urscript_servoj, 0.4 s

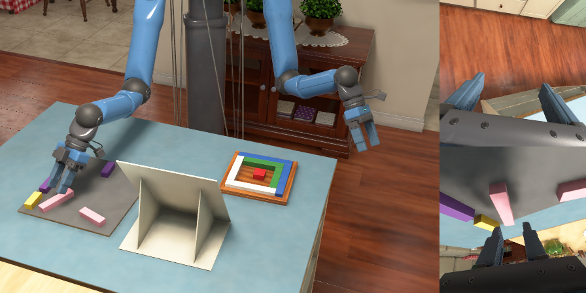R joints 27 25 86 -15 -74 22, 613 -553 72, 41 -49 -77, 76 65 0, 35. L joints 20 14 110 0 -84 -154, 599 402 106, 60 22 -77, 62 -74 27, 94. Torso joints 612. Base. Camera 1862 -331 1031, -81 16 -56, 18 98 2
servoj([0.4770, 0.4391, 1.5029, -0.2580, -1.2976, 0.3780]) # right
rq_move(159) # right
servoj([0.3433, 0.2426, 1.9127, -0.0050, -1.4590, -2.6931]) # left
rq_move(0) # left
set_torso([0.612])
set_base([0.000, 0.000, 0.0000])

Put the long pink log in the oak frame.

servoj([0.4983, 0.4409, 1.4360, -0.2544, -1.2301, 0.3842]) # right
servoj([0.3427, 0.2426, 1.9126, -0.0059, -1.4592, -2.6927]) # left
set_base([0.000, 0.000, -0.0002])
